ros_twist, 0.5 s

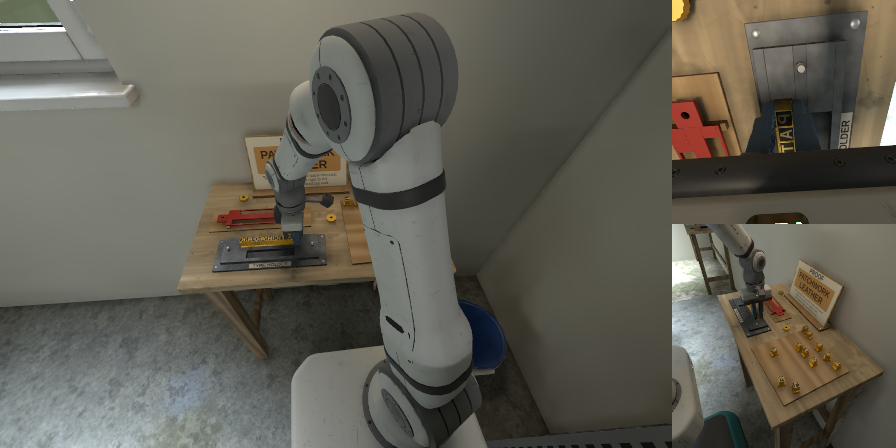R 461 196 833, 0 0 -100, -100 4 0, 15. Camera 1 141 1419, 64 -7 -76, -11 -99 0

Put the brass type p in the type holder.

twist: {linear: {x: 0.000, y: 0.000, z: -0.001}, angular: {x: 0.00, y: -0.01, z: 0.00}}
gripper: {position: 0.030}
